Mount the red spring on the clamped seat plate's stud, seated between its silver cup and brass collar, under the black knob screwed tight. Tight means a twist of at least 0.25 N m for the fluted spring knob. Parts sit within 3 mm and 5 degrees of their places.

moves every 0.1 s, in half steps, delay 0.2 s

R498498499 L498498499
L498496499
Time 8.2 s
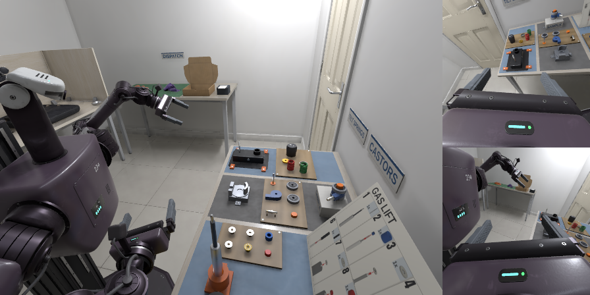C529 R448600353489507599597477512110e385615248 L452591499587550502483533407110e332600487

R498492499e500492500 L498490499e500492500
R498482499e500484500 L496482498e498484499
R496474498e500474500 L496476498e498476499
R496468498e498468499 L498468499e498468499
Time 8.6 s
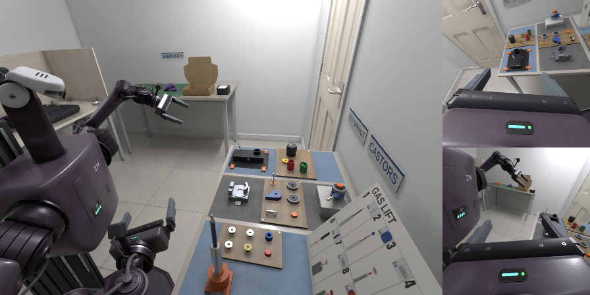C529 R448598353489507599597477512110e385613248 L452589499587550502483533407110e332598487

R498462499e500466500 L498460499e502464501
R498456499e502464501 L498454499e505460504
R498452499e502460501 L498450499e503458503
R498454499e502458501 L498454499e502458501
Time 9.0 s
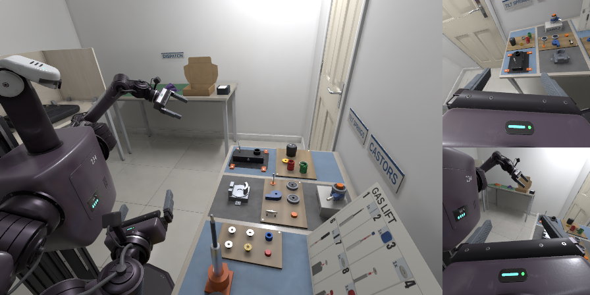C529 R448588353489507599597477512110e386606248 L452580499587550502483533407110e332590487

R498456499e500456500 L498456499e500456500
R498454499e500456500 L498454499e500456500
R496456498e500456500 L496456498e498456499
R496458498e498458499 L496456498e498458499
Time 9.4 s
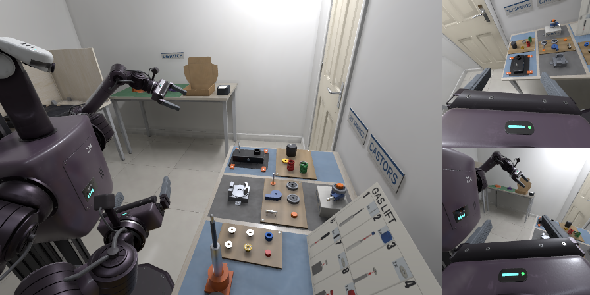C529 R448579353489507599597477512110e386596248 L452571499587550502483533407110e332580488

R498460499e500462500 L498460499e500462500
R498462499e500462500 L498462499e500464500
R498462499e500460500 L498462499e498462499
R496460498e500460500 L498458499e500460500
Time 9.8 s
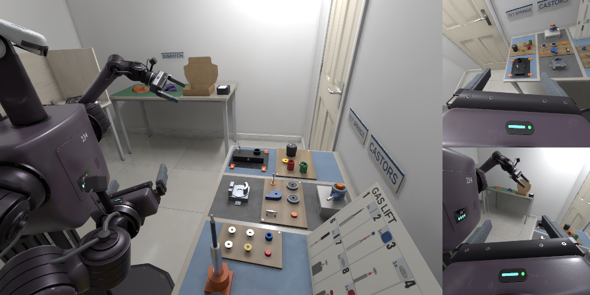C529 R448570353489507599597477512110e386587248 L452562499587550502483533407110e332571488

R496458498e500460500 L496458498e500460500
R498460499e500460500 L496460498e500462500
R498462499e500460500 L498460499e498462499
R498462499e500460500 L498460499e500460500
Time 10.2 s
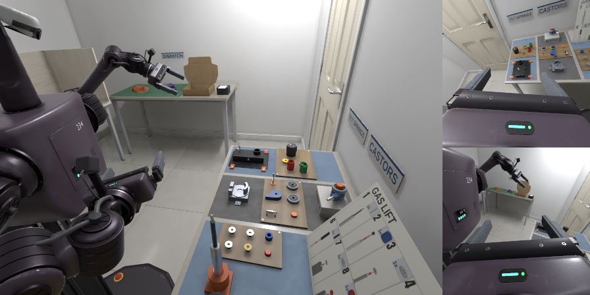C529 R448561353489507599597477512110e386579248 L451552499587550502483533407110e332563488

R498458499e500460500 L498458499e500460500
R498458499e500460500 L498458499e500460500
R496460498e500460500 L496460498e498462499
R496458498e500462500 L496458498e500462500
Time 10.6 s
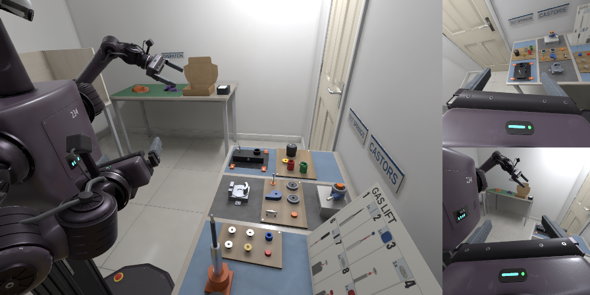C529 R448553353489507599597477512110e386570248 L452545499587550502483533407110e332554488

R498460499e500462500 L498460499e500462500
R498462499e500462500 L498462499e498462499
R498462499e500462500 L498460499e500462500
R496460498e500462500 L496460498e500462500
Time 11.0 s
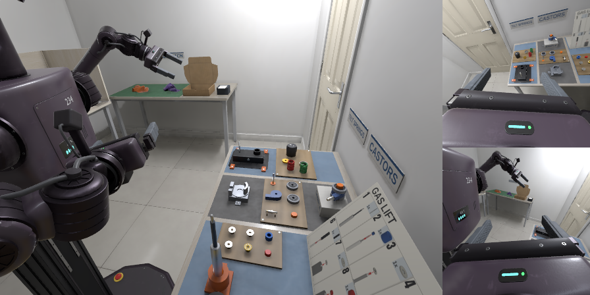C529 R448544353489507599597477512110e386561248 L452536499587550502483533407110e332545488

R496460498e500462500 L496460498e500462500
R496462498e500462500 L496460498e500464500
R498464499e500462500 L498462499e500464500
R498462499e500462500 L498462499e500462500
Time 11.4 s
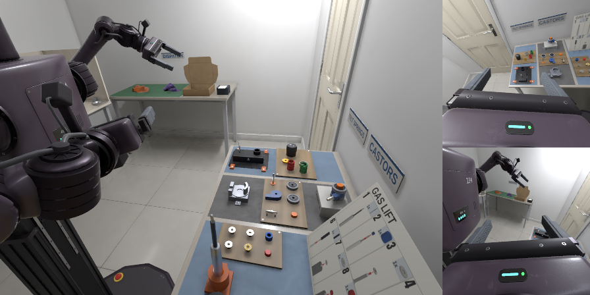C529 R448536353489507599597477512110e386553248 L451528499587550502483533407110e332537488

R498460499e500462500 L498462499e498462499
R496462498e500462500 L496462498e498462499
R496462498e500462500 L496462498e500464500
R496466498e500462500 L496464498e498464499
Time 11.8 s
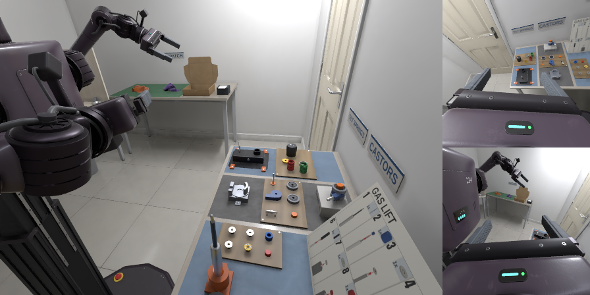C529 R448528353489507599597477512110e386545248 L452520499587550502483533407110e332529488

R498472499e497462501 L498470499e497466497
R498480499e497468501 L498480499e497474497
R498488499e498482499 L498486499e497486497
hold
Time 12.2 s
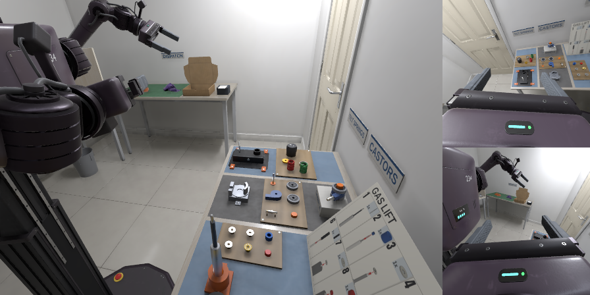C529 R448522353489507599597477512110e385537248 L452514499587550502483533407110e332522487

hold
R496496498
hold
L496498498
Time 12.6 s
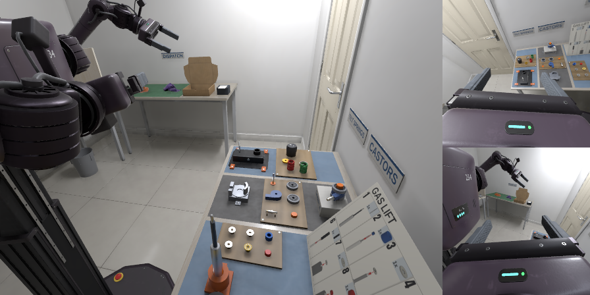C529 R448521353489507599597477512110e385536248 L452513499587550502483533407110e332521487

B500501499
B500505496
B501511489
B501518482
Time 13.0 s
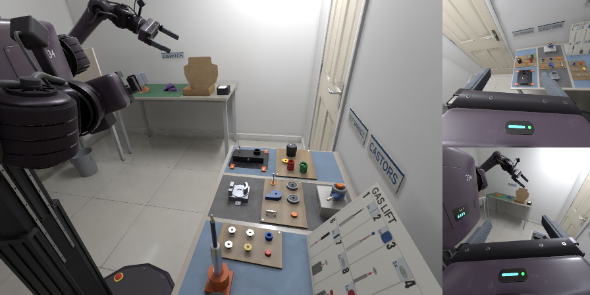C529 R448521353490507599597477511110e385536248 L453513499587550501482534408110e332521488

B502525475
B503532469
B504538463
B504543457
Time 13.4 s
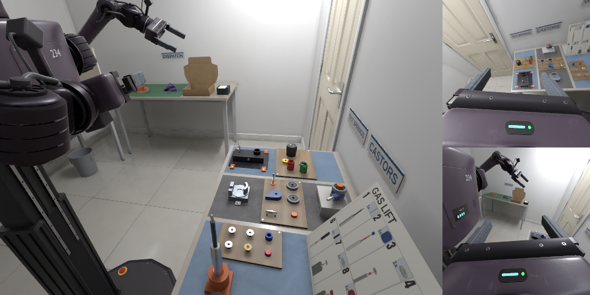C529 R446521358497507600597477505110e376536258 L461513503587550495476534409110e340521500

B505547452
B505551448
B506555445
B506559442
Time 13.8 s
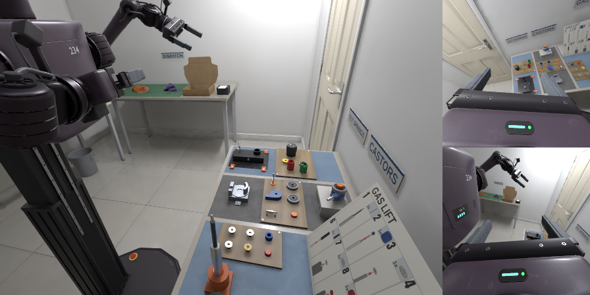C529 R444521368511507599597477491110e360536278 L479513509585550483463534413110e360521524

B507561440
B507562438
B507562438
B507562438
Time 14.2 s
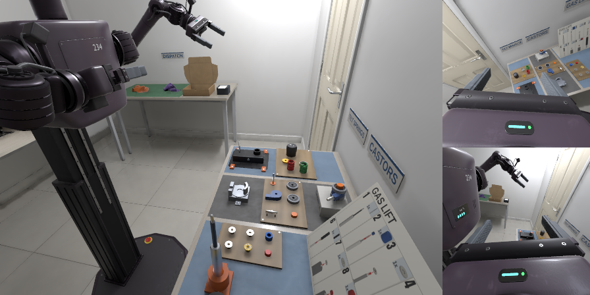C529 R443521381529507595594477473110e344536308 L504513514580550468448533422110e389521549

B507561439
B507560440
B507558442
B506554446
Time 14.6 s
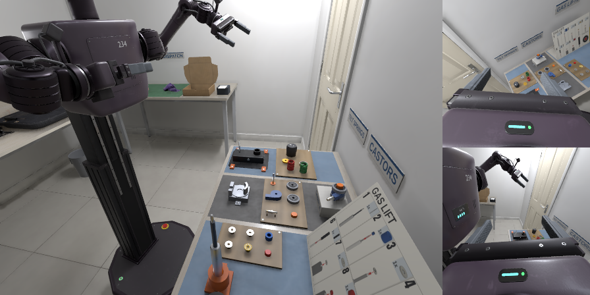C529 R445521394546507588587477456110e334536341 L529513513573550453434533433110e423521570

B505550450
B504546454
L494496495 B504540459
B503535465
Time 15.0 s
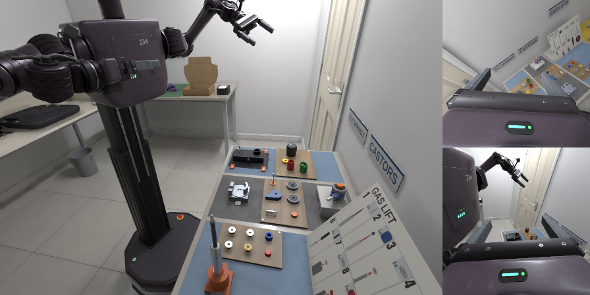C529 R449521405560507580579477443110e330536370 L551513509565550442424533444110e454521581

B503529471
B502523478
B501516484
B500509491
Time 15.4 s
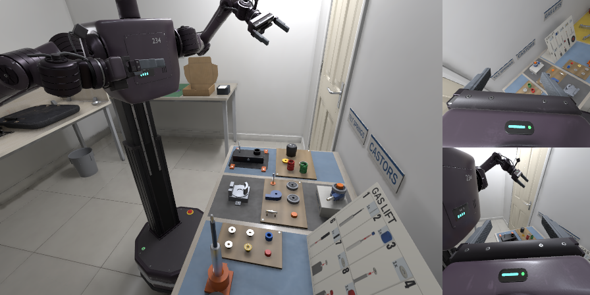C529 R452521410567507574573477436110e331536386 L563513504559550437419533451110e473521586

hold
hold
hold
hold
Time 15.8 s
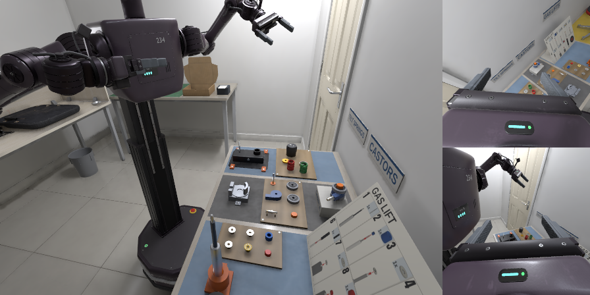C529 R452521411568507573572477435110e331536389 L564513503558550436419533452110e477521586

hold
hold
hold
hold
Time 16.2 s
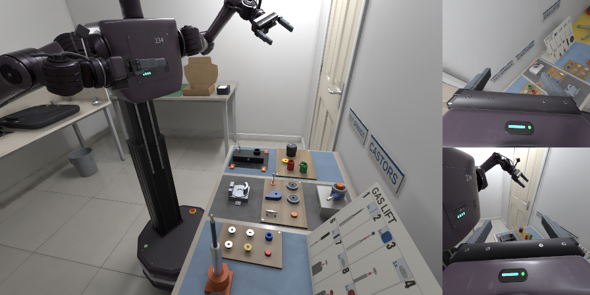C529 R452521411568507573573477435110e331536389 L564513503558550436419533452110e476521586

hold
hold
L504526495501500503497
L513558490503498508493
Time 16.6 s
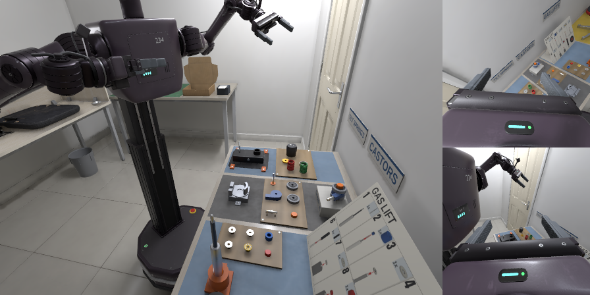C529 R452521411568507573572477435110e331536389 L564513503558550436419533452110e476521586

L521584487506498511500
L524598485508498512488e509494500
L525604483508498512500e519496497
L525604483508498512496e526492496
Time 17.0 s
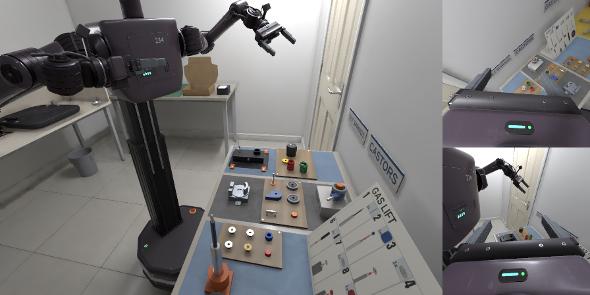C529 R452521411568507573572477435110e331536389 L570533500554558439417528453098e478520586

L524606485508498512500e531488494
L524606485508498512495e539490491
L525604483507496514500
L525604483507496514496
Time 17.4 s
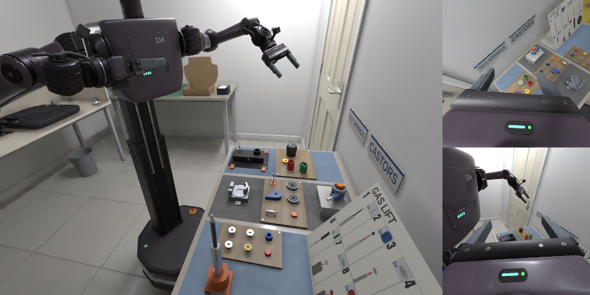C529 R452521411568507573572477435110e331536389 L575554496550565442415523453089e485517585

L525604483508498512500
L525606483508498512495e565494472
L525604483508498512500e567498467
L525602483508498512496e570496461
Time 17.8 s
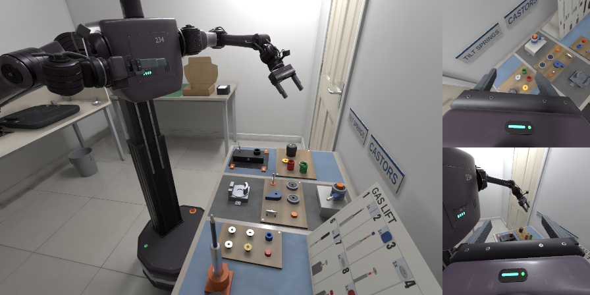C529 R452521411568507573572477435110e331536389 L581577492543573447414517453080e498515580

L523604482507496514500e571496453
L523604482507496514496
L525602483508498512500
L523602482508498512495
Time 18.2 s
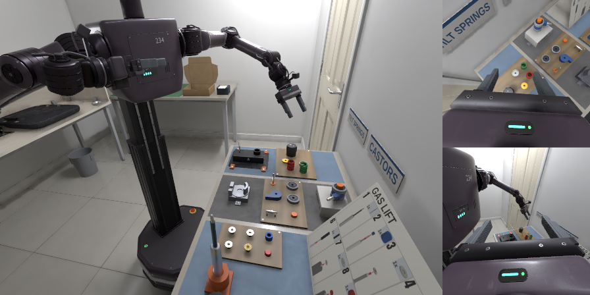C529 R452521411568507573572477435110e331536389 L588604488535581453413510452072e514514570

L523602482506498511500
L523602482506498511496
L523600482508498512500
L521596483508498512500
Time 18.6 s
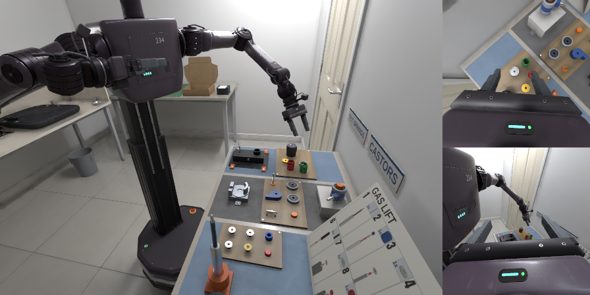C529 R452521411568507573572477435110e331537389 L593624484529586457413505451063e529517554

L515582487505498509500e530538419
L510568493502498505500
L505552498502498501500
L497542501
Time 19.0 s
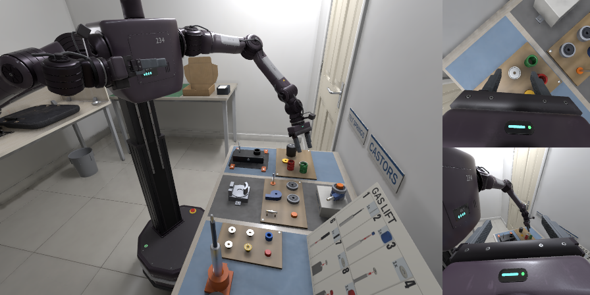C529 R452521411568507573572477435110e331537389 L598643481522589461413500450063e536526536

L498522499500500500500
L498508499
L500500500
hold
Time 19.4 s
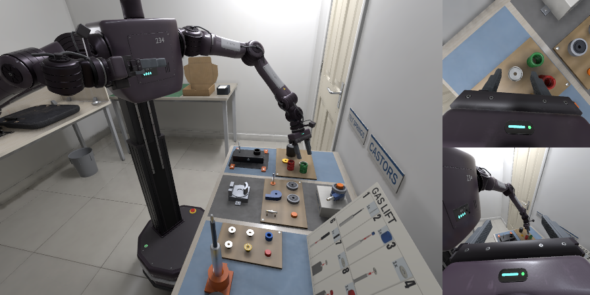C529 R452521411568507573572477435110e331537390 L598650481522589461413500450063e536531532

hold
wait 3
L495496502
hold
L497496501
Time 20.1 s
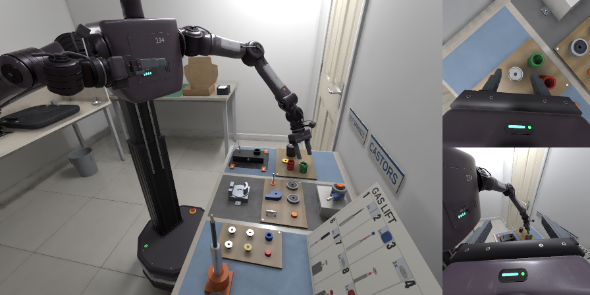C529 R452521411568507573572477435110e331537389 L598650481522589461413500450063e536531532

hold
hold
L498524499
L498550499
L498556499
